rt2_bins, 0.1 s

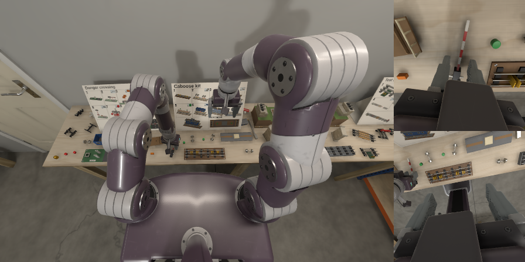R 400 -107 328, 0 0 -100, 0 -100 0, 94. L 379 141 26, -1 0 -100, -19 -98 0, 34. Base. Head 0 60. Camera 9 0 861, 50 0 -87, 0 -100 0

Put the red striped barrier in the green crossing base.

0 128 128 128 128 128 128 0 128 127 125 128 128 128 163 128 128 128 128 128
